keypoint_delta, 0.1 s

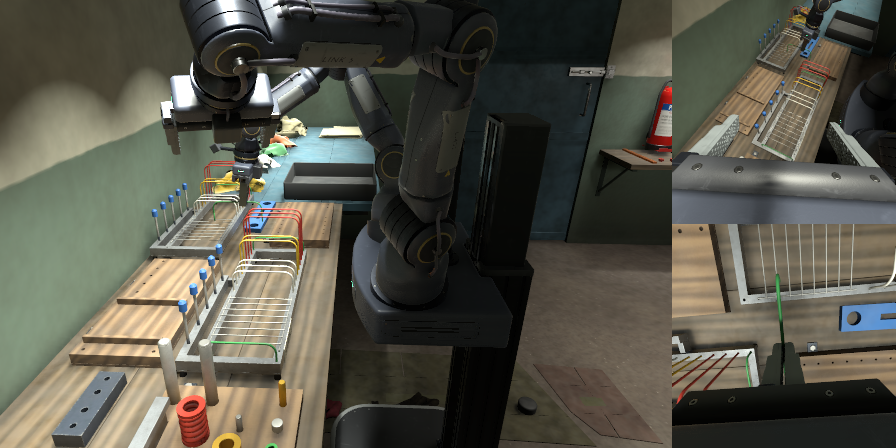R -262 439 1187, -13 99 1, 4 0 100, 3. L -158 137 610, -25 64 72, 94 0 33, 110. Base. Camera 1445, 0 39 92, 100 0 0

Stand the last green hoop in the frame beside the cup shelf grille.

R454501475498499504497500495 L500500500500500500500501500 B500500500
